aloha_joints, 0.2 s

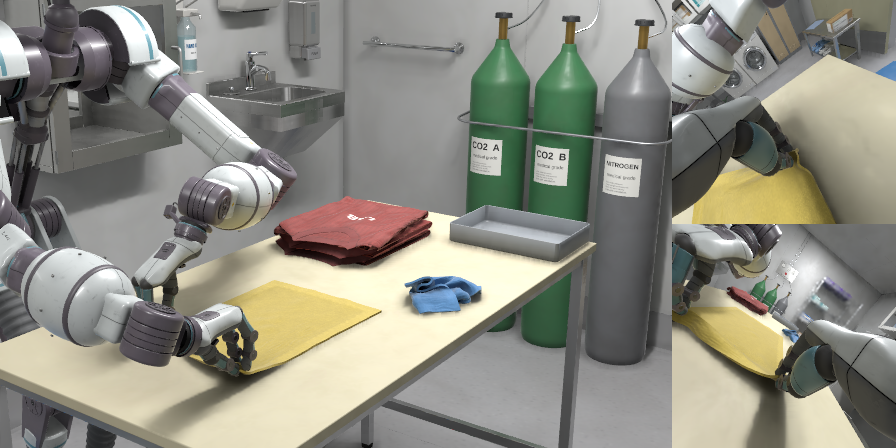R joints 80 32 -48 40 122 -86 -97, 838 -254 40, 0 50 -87, 0 87 50, 0, tips 21 48 154, 30 65 155, 6 63 154. L joints 76 16 -68 96 67 -67 -23, 599 -207 40, 0 0 -100, 1 100 0, 1, tips 22 -44 154, 30 -66 156, 6 -65 155. Torso joints 472. Base. Camera 1883 -1396 764, -56 77 -29, 81 59 0
[1.323, 0.272, -1.194, 1.674, 1.178, -1.163, -0.397, 0.01, 0.022, -0.044, 0.154, 0.030, -0.066, 0.156, 0.006, -0.065, 0.155, 1.393, 0.552, -0.836, 0.705, 2.137, -1.503, -1.697, 0.00, 0.021, 0.048, 0.154, 0.030, 0.065, 0.155, 0.006, 0.063, 0.154, 0.472, 0.000, 0.000, 0.000]

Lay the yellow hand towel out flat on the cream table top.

[1.310, 0.276, -1.194, 1.677, 1.173, -1.146, -0.397, 0.00, 0.023, -0.065, 0.147, 0.029, -0.051, 0.150, 0.007, -0.059, 0.152, 1.396, 0.543, -0.837, 0.678, 2.135, -1.510, -1.714, 0.00, 0.023, 0.068, 0.147, 0.029, 0.051, 0.150, 0.007, 0.059, 0.152, 0.472, 0.000, 0.000, 0.000]
